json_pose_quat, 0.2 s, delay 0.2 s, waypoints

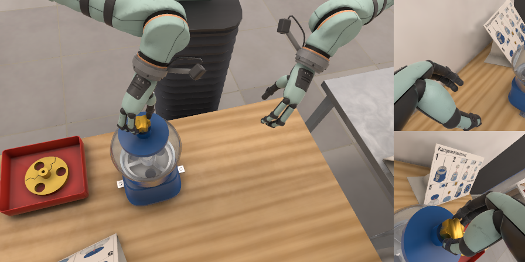R 550 -191 325, 0 1 -100, 68 -73 -1, 29, tips 12 18 104, 18 60 106, 3 58 105. L 551 80 343, -10 -41 -91, -97 24 0, 52, tips 13 -7 105, 18 -72 105, 4 -71 105. Camera 862 -158 825, -48 14 -86, 15 99 8
{"right": {"position": [0.550, -0.191, 0.325], "rotation": [0.004, -0.931, -0.365, 0.000], "gripper": 0.029, "thumb": [0.012, 0.018, 0.104], "index": [0.018, 0.060, 0.106], "middle": [0.003, 0.058, 0.105]}, "left": {"position": [0.551, 0.080, 0.343], "rotation": [0.171, 0.602, -0.768, 0.133], "gripper": 0.052, "thumb": [0.013, -0.007, 0.105], "index": [0.018, -0.072, 0.105], "middle": [0.004, -0.071, 0.105]}}

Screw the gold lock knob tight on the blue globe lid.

{"right": {"position": [0.550, -0.190, 0.325], "rotation": [0.002, -0.824, -0.566, 0.002], "gripper": 0.035, "thumb": [0.012, 0.014, 0.105], "index": [0.018, 0.064, 0.106], "middle": [0.003, 0.062, 0.105]}, "left": {"rotation": [0.169, 0.602, -0.769, 0.133], "gripper": 0.053, "thumb": [0.013, -0.006, 0.104]}}
